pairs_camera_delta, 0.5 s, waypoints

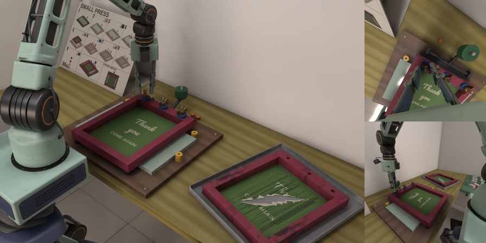R -136 -125 1427, -3 82 57, 99 -3 10, 31. Base. Camera 1621, 3 -83 -56

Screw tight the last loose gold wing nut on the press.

position x=-1 y=+14 z=+9 rotation rx=-0.1 ry=-0.1 rz=+0.1 grip=-22 | base forward=+0 left=+0 turn_left=+0.0
